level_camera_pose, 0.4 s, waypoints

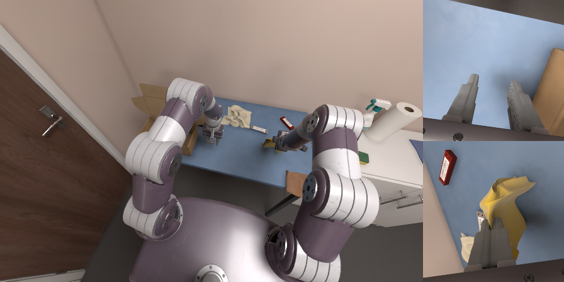R 358 712 493, 17 79 59, -19 61 -77, 4. L 7 706 481, 0 100 0, -97 0 25, 41. Base. Camera 1635, 0 82 57, 100 0 0
R589678373517579559481561423004 L502676370500600500403500525041 B500500500

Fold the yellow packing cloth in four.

R589681374520569570484573433000
